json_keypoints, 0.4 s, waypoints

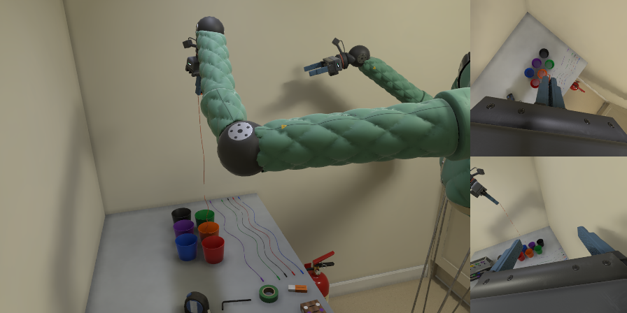R 666 -458 629, 89 39 -25, 41 -91 2, 110. L 928 10 622, 35 -19 -92, -46 -89 1, 4. Camera 308 1054 845, 40 -84 -36, -91 -42 -4
{"right": {"points": [559.3, -504.9, 659.0, 639.0, -398.6, 627.8, 692.1, -517.2, 630.1]}, "left": {"points": [885.8, 32.3, 731.6, 922.9, -1.0, 621.8, 933.7, 20.2, 621.6]}}

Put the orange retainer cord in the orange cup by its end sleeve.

{"right": {"points": [559.3, -505.5, 658.5, 639.0, -399.1, 627.5, 692.1, -517.8, 629.8]}, "left": {"points": [887.0, 32.1, 582.3, 921.7, 2.5, 470.8, 931.0, 20.6, 470.7]}}
